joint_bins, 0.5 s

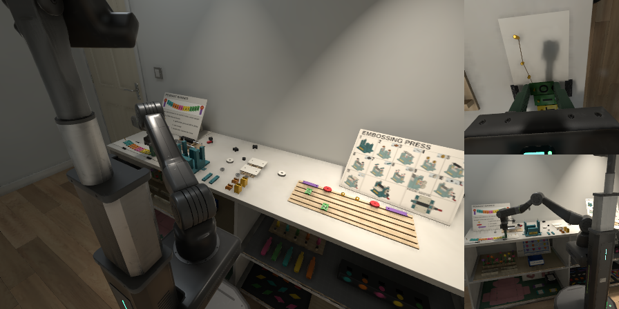R joints -64 70 33 0 76 155, 432 631 17, 0 0 -100, -100 1 0, 45. Torso joints 401. Base. Camera -311 -365 654, 75 45 -49, 52 -85 1

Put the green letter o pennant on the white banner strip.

128 129 126 128 130 128 140 128 128 128 128
